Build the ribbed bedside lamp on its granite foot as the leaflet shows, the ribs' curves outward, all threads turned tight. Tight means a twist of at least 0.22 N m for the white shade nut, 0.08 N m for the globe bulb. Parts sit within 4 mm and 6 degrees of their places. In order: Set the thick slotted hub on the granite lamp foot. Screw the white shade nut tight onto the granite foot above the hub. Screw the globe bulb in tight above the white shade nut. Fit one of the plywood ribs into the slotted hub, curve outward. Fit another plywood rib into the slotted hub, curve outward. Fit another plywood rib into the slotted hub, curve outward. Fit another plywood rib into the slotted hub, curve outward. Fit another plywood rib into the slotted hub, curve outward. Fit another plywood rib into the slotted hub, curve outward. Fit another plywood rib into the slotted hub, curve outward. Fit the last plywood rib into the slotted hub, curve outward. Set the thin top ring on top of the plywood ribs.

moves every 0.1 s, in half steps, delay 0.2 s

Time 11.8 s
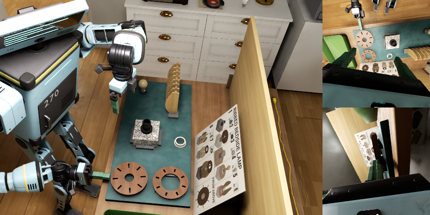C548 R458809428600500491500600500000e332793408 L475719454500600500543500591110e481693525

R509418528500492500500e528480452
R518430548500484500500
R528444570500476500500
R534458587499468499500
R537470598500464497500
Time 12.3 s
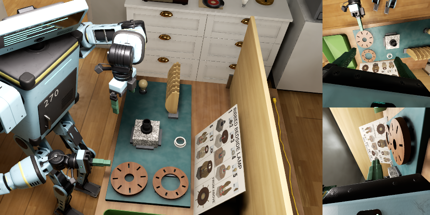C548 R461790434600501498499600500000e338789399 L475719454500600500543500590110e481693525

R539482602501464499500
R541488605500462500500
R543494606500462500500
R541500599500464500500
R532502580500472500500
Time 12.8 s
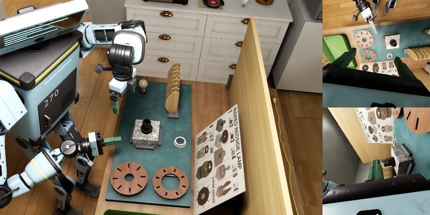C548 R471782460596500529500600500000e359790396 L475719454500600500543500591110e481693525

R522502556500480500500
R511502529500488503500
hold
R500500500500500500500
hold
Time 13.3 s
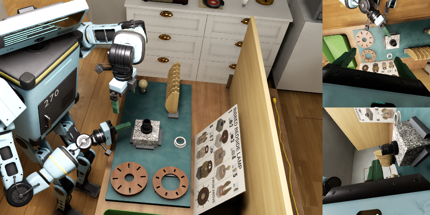C548 R478782479587500550500600500000e376789397 L475719454500600500543500591110e481693525

R500500500
R498502496500500500522
R491508480500506500500
R480516462500514500500
R466528437500522500500
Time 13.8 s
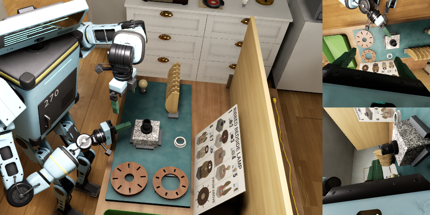C548 R478782478587500550500600500002e376789397 L475719454500600500543500591110e481693525

R455534417500530500500e393522517
R449540408500534500500e382518526
R449540408500534500500e382516540
R452542408500534500500e386514557
R456544409500534500500e396512570
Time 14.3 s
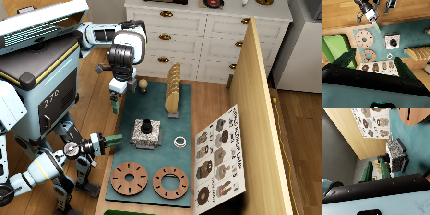C548 R470789463594500533500600500022e353793400 L475719454500600500543500591110e481693525

R466542419499528499500e419512575
R477544431500524500500e442514580
R487544444501520499500e462518588
R493542449500516500500e477516580
R496542458500514503500e491508544
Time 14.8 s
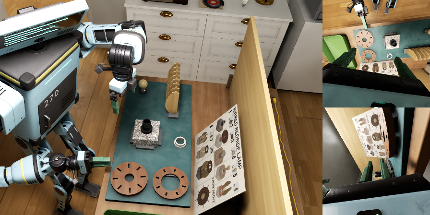C548 R458801439600500504500600500022e329796417 L475719454500600500543500591110e481693525

R499532466500510500500e502500504
R499518480501506499500e503498491
R500508494500502500500e501500496
hold
hold
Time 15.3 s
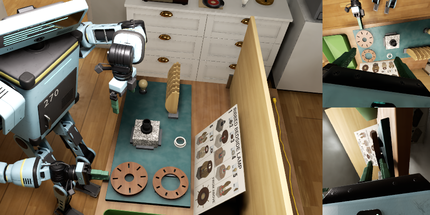C548 R457810429600500493500600500022e326798426 L475719454500600500543500590110e481693526

hold
hold
R501504501
R504506501
R506508500
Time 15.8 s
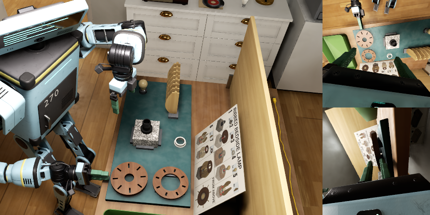C548 R457810429600500493500600500022e326798426 L475719454500600500543500591110e481693525

R506508500
R510506501
R514502500
R518500498
R520500499
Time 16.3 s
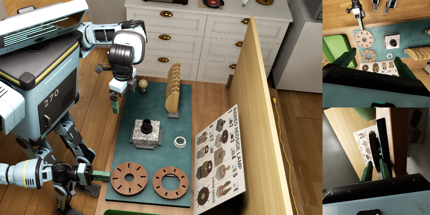C548 R459812429600500493500600500022e328798425 L475719454500600500543500591110e481693525

R517500499
R516500498
hold
hold
hold
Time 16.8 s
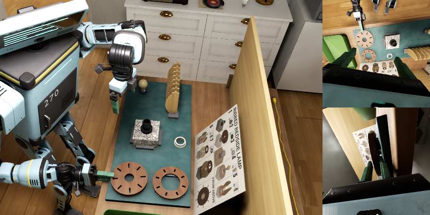C548 R464811429600500493500600500022e332800427 L475719454500600500543500591110e481693525

R500500500500500500478
hold
hold
hold
R500498500
R500488500e497502509
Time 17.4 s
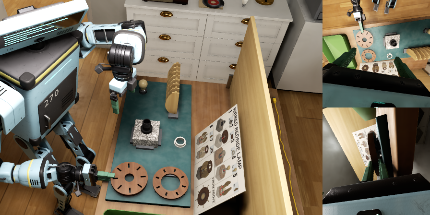C548 R464812429600500493500600500016e333801428 L475719454500600500543500591110e481693525

R501470501e498498493
R504442507500500497500e507486438
R506424511500496497500
R506420517501494499500
R509418528501490499500
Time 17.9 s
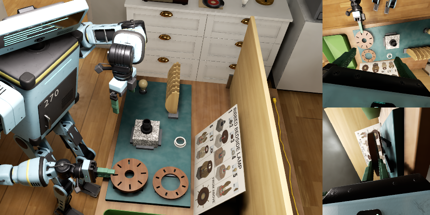C548 R464803429600500493500600500016e333799422 L475719454500600500543500591110e481693525

R517426552500482497500
R526440571500474497500
R532456588500468497500
R536470599499466499500
R537480604500464500500
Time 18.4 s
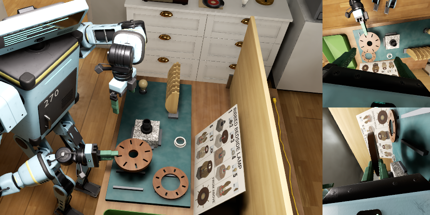C548 R469785442600500509500600500016e344793402 L475719454500600500543500591110e481693525

R540486606501462499500
R541494605501464499500
R540498601501466499500
R531500581501472499500
R520500555501480499500
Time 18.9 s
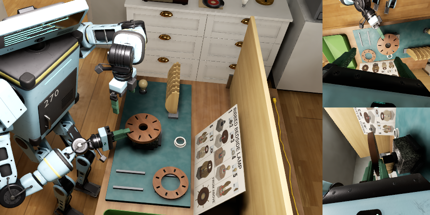C548 R479782470591500541500600500016e368791398 L475719454500600500543500591110e481693525

R509500528
R503498508
hold
hold
hold
R501504499
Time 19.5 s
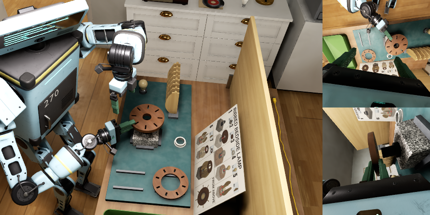C548 R483782480586500551500600500016e380789399 L475719454500600500543500590110e481693525

R500508497
R500508497
R500508497
R500510497
R500510497
R499508499
